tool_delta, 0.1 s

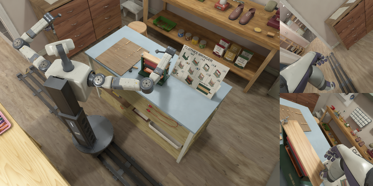R 226 1222 1221, 0 100 0, 15 0 99, 47, tips 14 14 124, 21 76 125, 4 75 126, -13 76 122, -28 78 109. L -827 1177 1563, -2 100 0, 71 1 -71, 74, tips 15 -2 124, 21 -91 125, 4 -91 125, -12 -91 122, -28 -93 108. Base. Camera 2293, 0 81 58, 100 0 0

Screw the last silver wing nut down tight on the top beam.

R500500500500500500495t504504500i500501500m500501500r500500500l500500500 L500500500500500500501t500500500i500500500m500500500r500500499l500500500 B500500500
